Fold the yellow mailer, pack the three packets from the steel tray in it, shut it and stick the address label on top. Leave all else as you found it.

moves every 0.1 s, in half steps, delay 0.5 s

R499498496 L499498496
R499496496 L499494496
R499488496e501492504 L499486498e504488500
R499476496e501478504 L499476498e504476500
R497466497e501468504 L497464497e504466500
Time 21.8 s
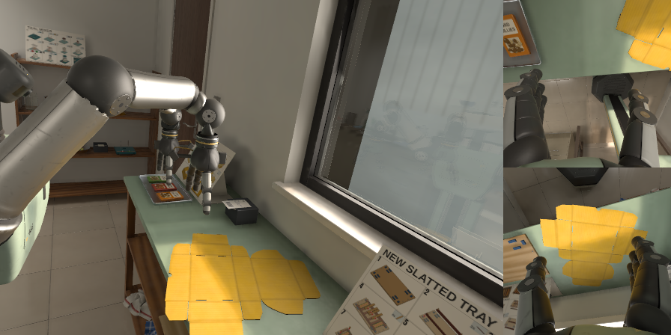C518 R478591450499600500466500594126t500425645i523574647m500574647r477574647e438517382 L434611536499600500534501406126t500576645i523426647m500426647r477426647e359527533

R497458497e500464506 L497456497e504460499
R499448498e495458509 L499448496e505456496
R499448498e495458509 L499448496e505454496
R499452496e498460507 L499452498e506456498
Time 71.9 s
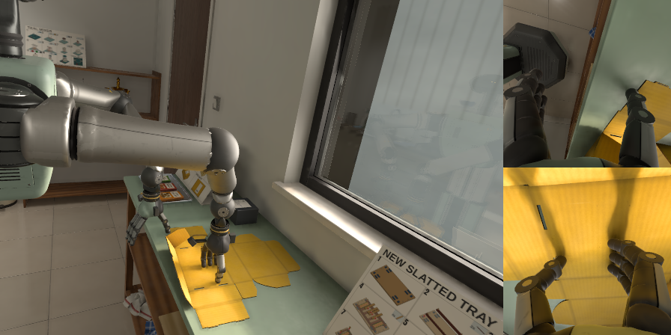C518 R493662465500600501460499592067t500458645i523539646m500542647r477541647e488544407 L428663510501600501578498562126t500572647i523426646m500426647r477426647e382552551

Ri500514501 Lt500509496
L512498504t500510495
L510494503t500511495
Rt500501501i500515501m500491500 L512488502t500511495
L511482500t500511495
Ri500515501 L510472498
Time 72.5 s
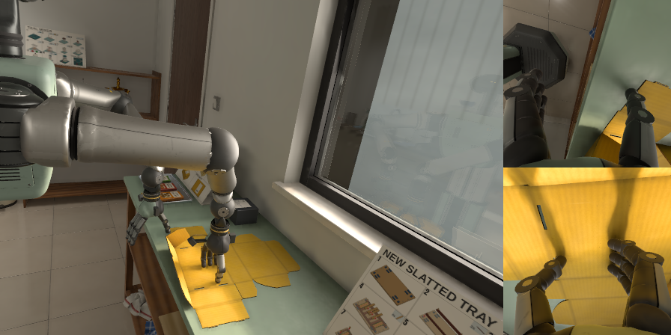C518 R493662465500600501460499592067t500458645i523539646m500542647r477541647e487544407 L428663510501600501578499563126t500572647i523426646m500426647r477426647e382552551

Ri500515501r500501500 L510462494t500511495
Ri500515501 L513454490t500510495
Rt500500501 L518450486
Ri500515501 L518450480
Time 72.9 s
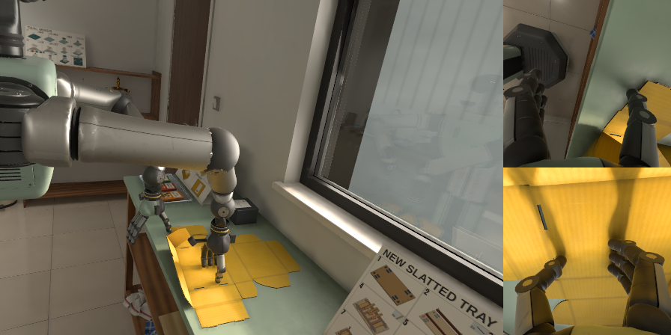C518 R493662465500600501460499592066t500458645i523540646m500541647r477541647e487544407 L428661510500600501578500563126t500574646i523426646m500426647r477426647e382551551

L519452477
L520458475e523474493
L521464477
Rt500499501m500494500 L518478484
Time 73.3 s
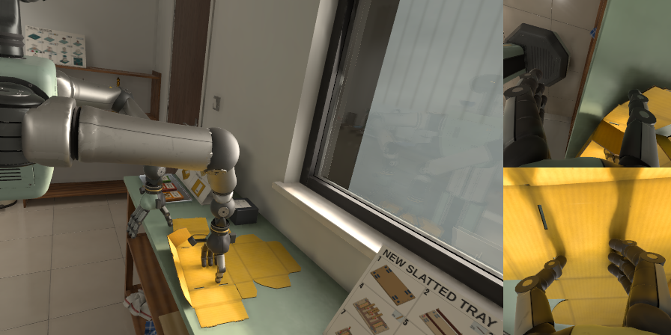C518 R493662466500600501461499592065t500458645i523541646m500540646r477541647e487544407 L429653509500600500578500563126t500576645i523426646m500426647r477426647e383547552

hold
Rm500495500
Ri500513501 Lt500508496
Rm500496501 L504498500499502498500
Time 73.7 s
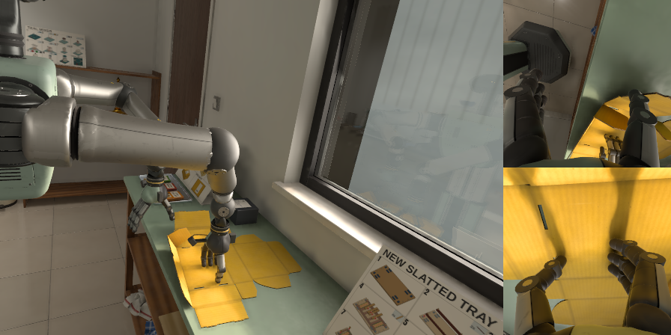C518 R494662466500600501460499592064t500458645i523542646m500540646r477541647e487544407 L432645504500600500578500563126t500576645i523426646m500426647r477426647e387543551

Rt500498501 L487506516489506494500
Ri500512501m500497501 L468518534477510490500
Rr500499500 L461540554464508486500t500501499
Ri500511501 L466558565454502482500t500495502
Rt500497501m500497500 L474564566451500480500t500494503
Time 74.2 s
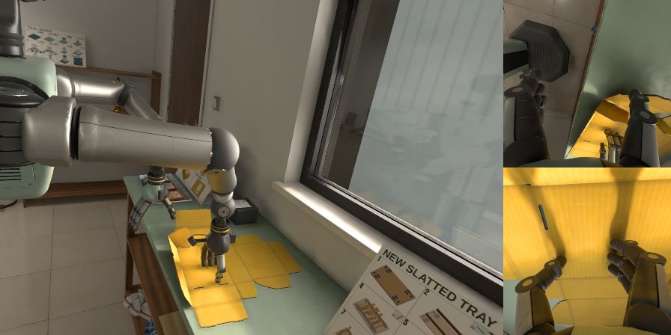C518 R494662466500600501460499592063t500458645i523542646m500539646r477541647e487544407 L432644503500600500578500563126t500576645i523426646m500426647r477426647e387542551

Ri500511501m500498500 L484560558456500481500t500495503
Ri500511501 L499538537471500486500
Rt500497501m500499500 L514518520486500491500t500498501
Ri500510501m500500501 L538506515494500496500
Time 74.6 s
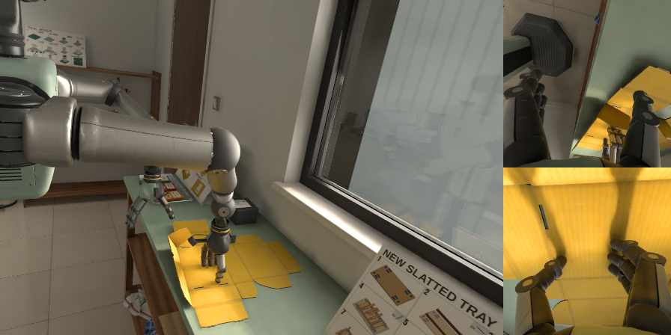C518 R494662465500600501460499592063t500458645i523543647m500539647r477541647e488544407 L426650511507598480581506559126t500582642i523426646m500426647r477426647e361547557

L553500514
L551488499
Rm500501500 L542474481503500501500e532490500
Rm500501501 L528450467508500503500e519474503
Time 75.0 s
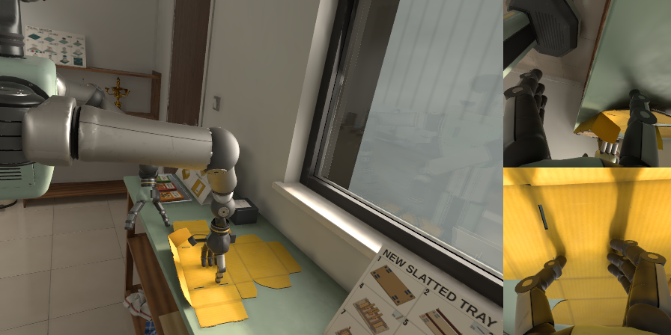C518 R493662466500600501460499592063t500458645i523542646m500539646r477541647e488544407 L424660521518588455582512556126t500576645i523426646m500426647r477426647e352551557

Rm500502501 L521430460513500506500
Ri500509502 L521422449518500508500
Rt500496501m500503501 L524430435521500511500
L531446421523500510500
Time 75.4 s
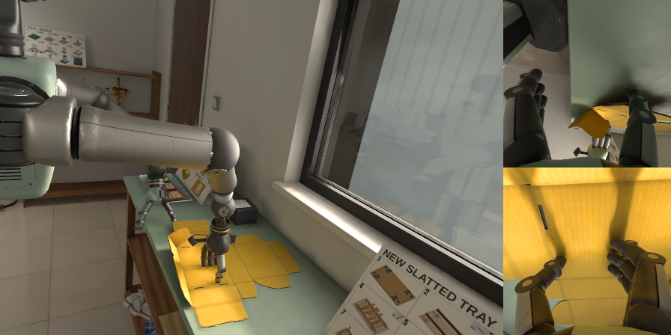C518 R493662466500600501460499592063t500458645i523542646m500539646r477541647e488544407 L433659522518587454582513556126t500575645i523426646m500426647r477426647e360551557

L536466413525500509500
Rm500504501 L537490408523502510500
Ri500508502 L534514411521502511500e627502450
Rm500505501 L530534424514500507500e601514451
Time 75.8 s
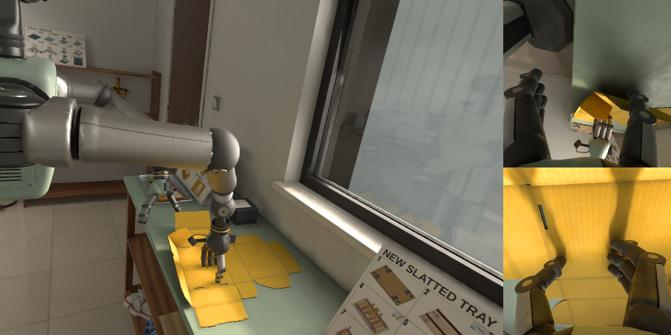C518 R493662466500600501460499592063t500458645i523542646m500539646r477541646e488544407 L438644513515592463581510557126t500576645i523426646m500426647r477426647e365544557

L525546438505500502500e568526460
L517550457
Rt500495501i500507501m500505500 L514544469
Rm500506500 L506528483t500498501
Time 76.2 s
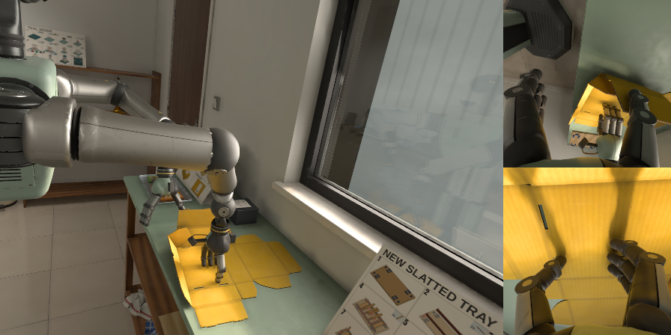C518 R494662466500600501460499592063t500458645i523542647m500539647r477541646e488544407 L445639495508598480581505559126t500576645i523426646m500426647r477426647e388543550

L501508497t500497501
Rt500495501i500507501 L491476525494502500500t500496502
L480446553491502499500t500495502
Ri500506502m500505501 L474428575490502497500
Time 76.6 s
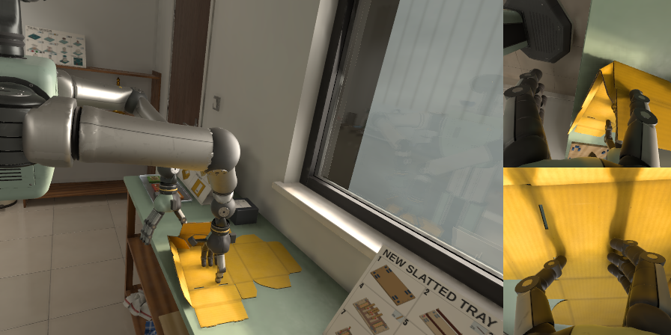C518 R494662465499600501460499592063t500458645i523542647m500539647r477541646e488544407 L449648484507599485580503559126t500578644i523426646m500426647r477426647e399548543

L470422581490502497500
L476416565t500499500
Ri500505502m500505501 L486414540t500501500e453450518
Rt500495501 L496446517
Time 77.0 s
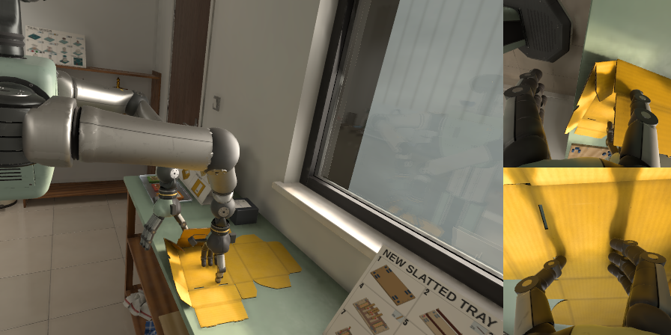C518 R494662466500600501460499592066t500458645i523542646m500541646r477541646e487544407 L448646486508598483580504559126t500577644i523426646m500426647r477426647e393546548

L501482504
Lt500501500
hold
hold
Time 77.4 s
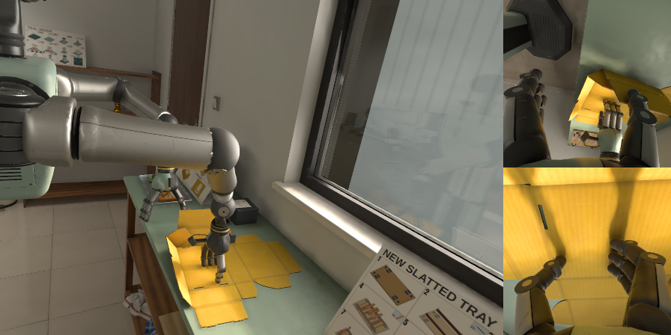C518 R493662466500600501460499592066t500457645i523542647m500541647r477541646e487544407 L442629501510597478581505558126t500574645i523426646m500426647r477426647e376536555

R494512490497500499500 L512500493501488502500t500498500i500502500m500502500r500502500
R494486485 L523500489502474506500t500494500i500506500m500506500r500505500
R493454483499496498500t500499500i500503501 L535500484503460507500t500492500i500509500m500508500r500508500
R495426476501486497500t500503499i500498499m500498499 L539498480506448509500t500490500i500510500m500510500r500510500
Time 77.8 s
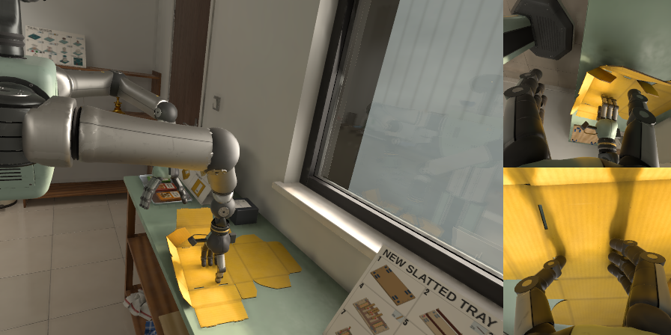C518 R493662466500600501460499592066t500457645i523542647m500541647r477541646e487544407 L442624502509597478581505558126t500576645i523426646m500426647r477426647e376534555

R491432454501460497500i500495498m500496499 L542498475506442510500t500491500i500510500m500510500r500510500
R489450433499434498500e516438453 L546500475506440510500t500492499i500510500m500510500r500510500
R491464422498422501500i500497499m500498500e515446445 L551502476506440510500t500493499i500511500m500510500r500510500e573492461
R490468420498418501500t500501500i500499500e515466434 L553502477506440510500t500494499i500511500m500511500r500510500e579472454
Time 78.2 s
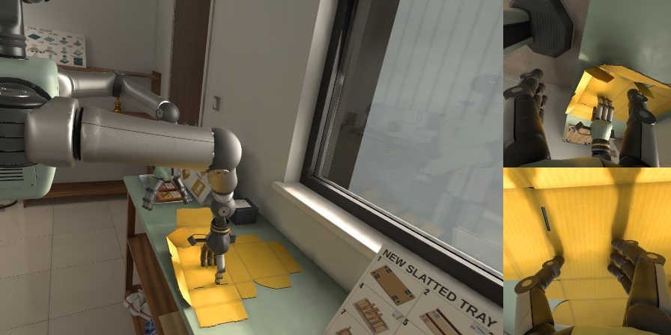C518 R493660464499600500460500592074t500454646i523547648m500545647r477541646e489541404 L446624501509598480572507568124t500572646i523430647m500430647r477430647e381535553

R487472423498420501500m500499500e515488430 L551502478506440510500t500493500i500511500m500511500r500511500e579460443
R483478429497420499500e511494435 L550502478508438510500t500493500i500511500m500511500r500511500e574472443
R469492437496418495500e508506450 L548508479508442510500t500492500i500505500m500504500r500504500e571484440
R453504446494418491500e506520465 L545520478506448509500t500491500i500504500m500504500r500504500e565498440
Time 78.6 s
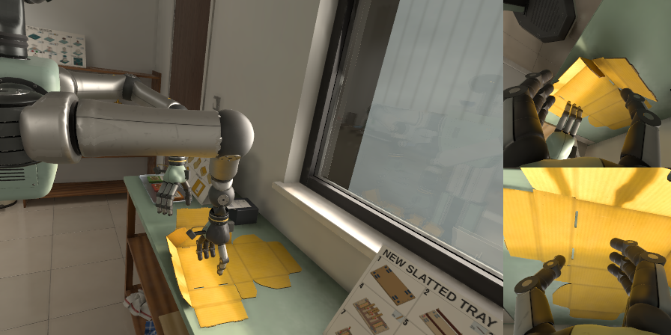C518 R491647454501600501431500572068t500457645i523542646m500542647r477541646e493527393 L455624497509599488536508593101t500561646i523443647m500443647r477443647e395534547

R446510450496416489500e505522474 L541538479505460507500t500490500m500503500r500503500e554520446
R445512453496416489500 L534560478501472504500t500499500i500503500m500502500r500502500e547544449
R446514455494418490500e502520484 L524578480501484502500t500491499i500507499m500507499r500507499e539550457
R448514456494422490500e504528483 L515592483t500500499i500501500m500501500r500501500e529558465
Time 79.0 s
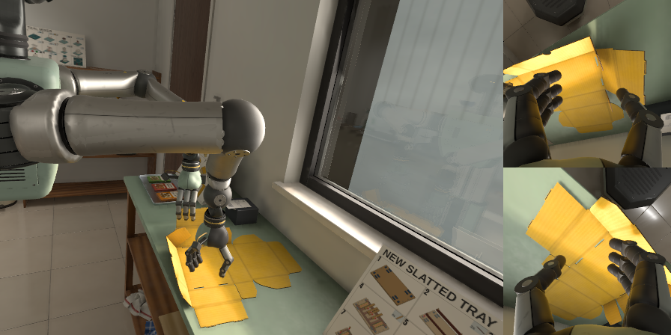C518 R488641438501600500402501520067t500457645i523541647m500541647r477541646e496525378 L467625493504600497491504600081t500554645i523456647m500456647r477455647e410528535

R447514454496420489500e503528480 L508594488t500497500i500499500
R447516454496418489500e502538471 L503592490t500499500m500498500r500498500e510570477
R461524462494418490500e501554463 L500580496501500497500t500498500i500498500e503566481
R483534472492418490500e499552464 L499568496e502552482
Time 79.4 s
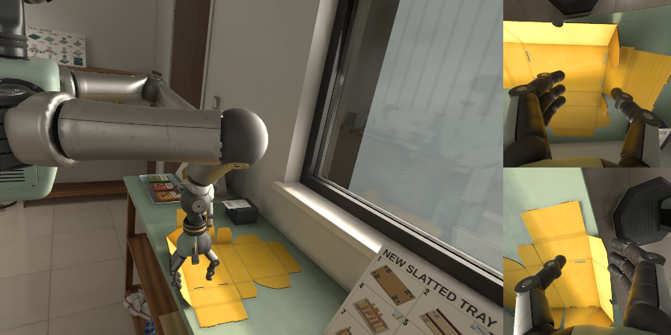C518 R478644427509600501409509459066t500457645i523541647m500541647r477541646e496529373 L476635488500600500465500594071t500547645i523459647m500458647r477458647e421535525

R507542484490422491500e496540474 L499550498e503534481
R519546495488428492500e493544472 L498536501
R521540498488440492500e497540475 L495530504
R523530499491454495500e497520482 L495534504
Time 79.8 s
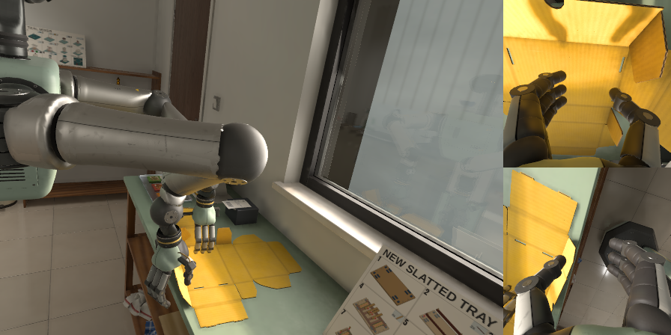C518 R467647418516599505450512414066t500457645i523541647m500541647r477541646e497538367 L478655486499600500464500593067t500544645i523460646m500459647r477459647e423548519

R549500511497474497500e499486481 L495536504m500499501
R575474520499490498500e501468476
R578476529500498500500e502472488 Lt500498501i500498502m500498501
R571492539e504484509 Lr500498501
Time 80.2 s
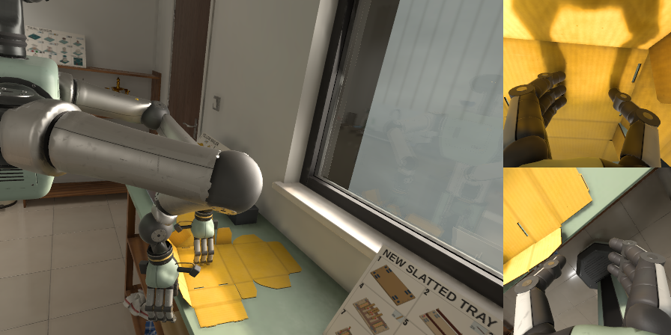C518 R469656415519598507503507400066t500457645i523541647m500541647r477541646e496546361 L478662485501600500464500593066t500543644i523460646m500460646r477459646e424552517

R557498551e504494531 Li500497502
R540494557e504494543 Lt500497502m500497502
R518484566 Li500497502
R497476570 L495536504i500497502
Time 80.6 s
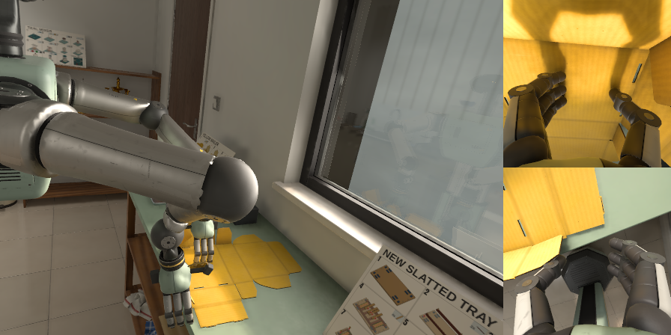C518 R480655417520598508520504402066t500457645i523541647m500541647r477541646e496542358 L478662485501600500464500593066t500544644i523460646m500460646r477460646e424552517

R476472570t500499500 Li500497502r500498501
R461476560
R452488547 Lm500497501r500498501
R446498537 Li500497502
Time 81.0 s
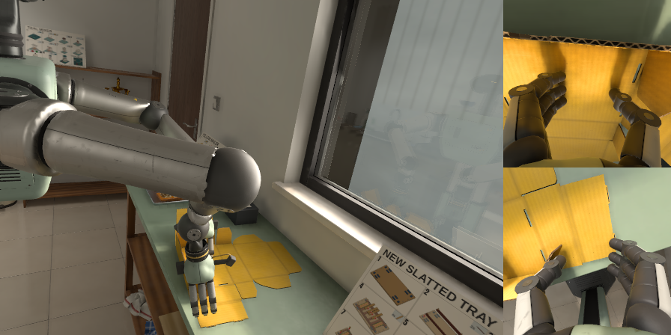C518 R491654427520598508520504402066t500458645i523541647m500541647r477541646e497541367 L478662485500600500464500593066t500543644i523460646m500460646r477459646e424552517

R448506527 Lt500498501m500497501
R455510516
R464510508t500498500 Li500497501
R477508502
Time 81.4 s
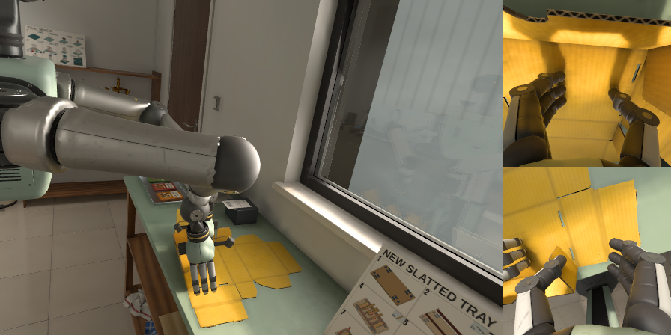C518 R485649441520598508520504402066t500458645i523541647m500541647r477541646e496540380 L478662485500600500464500593066t500543645i523459647m500459647r477459647e424552517

R490506502
R497500499
R504488494
R512474487
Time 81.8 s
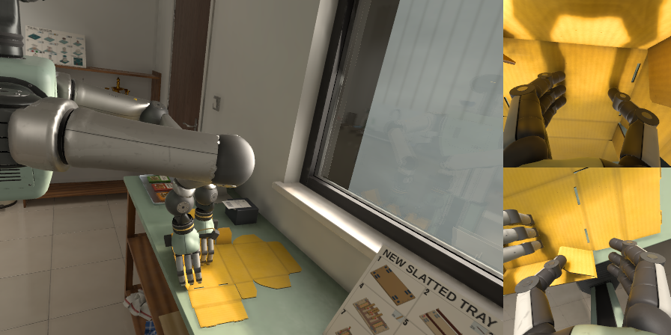C518 R474650446520598508520504402066t500458645i523541647m500541647r477541646e494543388 L478662486500600500464500593066t500542645i523459647m500459647r477459647e424552517

R519456477501502502500e509464464 Li500496501
R521446470501506504500e510456453
R526454473506520509500t500501500e510464442
R530472477510538515500e507484431 Lr500499500
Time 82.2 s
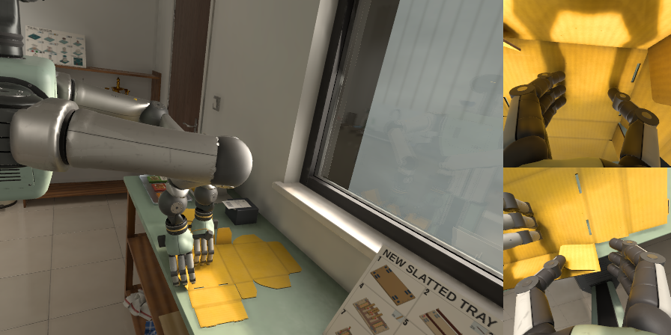C518 R472650445520598508520504402067t500457645i523541647m500541647r477541646e494543388 L478662486500600500464500593066t500542645i523459647m500459647r477459647e424552517

R535488480514556525500
R538496481518570529500
R539500480519574531500
R538500481521576532500 Lt500499500
